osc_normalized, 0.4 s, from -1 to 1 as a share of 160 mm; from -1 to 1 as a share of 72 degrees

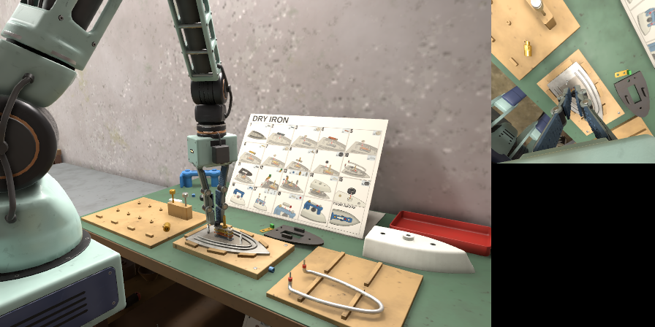R 420 44 911, 0 0 -100, 94 -35 0, 11. Base. Camera -108 -480 1204, 75 62 -23, 63 -78 -2

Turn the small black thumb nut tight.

[0.026, -0.023, -0.001, 0.002, -0.003, -0.540, 0.69, 0.000, 0.000, 0.000]
